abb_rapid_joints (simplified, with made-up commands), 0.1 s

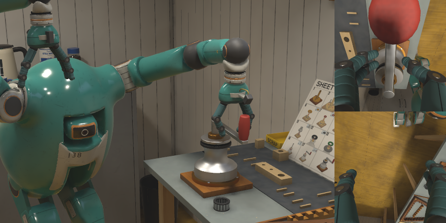R joints 33 147 32 106 -25 99 135, 303 -216 371, 0 0 -100, 0 100 0, 126, tips 0 -75 146, 12 74 147, -12 74 147. L joints 130 45 -88 47 -72 104 -80, 635 183 204, -8 4 -100, -35 -94 -1, 44, tips 0 31 146, 12 -30 147, -12 -30 147. Torso joints 391. Base. Camera 1582 -924 659, -72 65 -26, 67 74 -2
T_ROB_R: MoveAbsJ [33.5,146.7,32.1,105.7,-25.2,99.5,135.1], v10, fine, tool0;
T_ROB_R: g_MoveTo 126.1;
T_ROB_R: Set_thumb [0.0,-74.9,145.6];
T_ROB_R: Set_index [11.5,73.6,146.7];
T_ROB_R: Set_middle [-11.5,73.6,146.7];
T_ROB_L: MoveAbsJ [130.3,45.2,-87.6,46.6,-72.1,104.0,-80.3], v10, fine, tool0;
T_ROB_L: g_MoveTo 43.5;
T_ROB_L: Set_thumb [0.0,30.9,145.6];
T_ROB_L: Set_index [11.5,-29.8,146.8];
T_ROB_L: Set_middle [-11.5,-29.8,146.8];
Set_torso [390.7];
Set_base [0.0,0.0,0.0];

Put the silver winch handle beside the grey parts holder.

T_ROB_L: MoveAbsJ [130.3,45.2,-87.6,46.6,-72.0,104.0,-80.3], v10, fine, tool0;
T_ROB_L: g_MoveTo 41.5;
T_ROB_L: Set_thumb [0.0,28.9,145.6];
T_ROB_L: Set_index [11.5,-27.8,146.8];
T_ROB_L: Set_middle [-11.5,-27.8,146.8];
Set_base [0.0,-0.1,0.0];
